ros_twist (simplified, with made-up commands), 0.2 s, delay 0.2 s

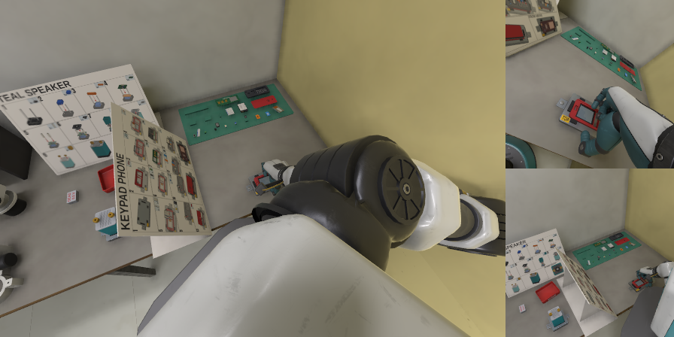R 190 -329 42, 5 9 -99, 87 -50 0, 31, tips 15 15 110, 15 78 111, 6 44 74, -10 40 66, -22 39 59. Base. Head -50 60. Camera 31 -56 684, 32 -38 -87, -76 -64 0

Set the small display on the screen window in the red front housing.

twist: {linear: {x: 0.000, y: 0.000, z: 0.000}, angular: {x: 0.00, y: 0.00, z: 0.00}}
gripper: {position: 0.026}
thumb: {thumb_x: 0.000, thumb_y: 0.005, thumb_z: 0.000}
index: {index_x: 0.000, index_y: -0.006, index_z: 0.001}
middle: {middle_x: 0.000, middle_y: -0.001, middle_z: -0.011}
ring: {ring_x: 0.002, ring_y: 0.000, ring_z: -0.011}
little: {little_x: 0.003, little_y: -0.002, little_z: -0.008}
cmd_vel: {linear: {x: 0.000, y: 0.000}, angular: {z: 0.00}}
head: {pan: 0.00, tilt: 0.00}
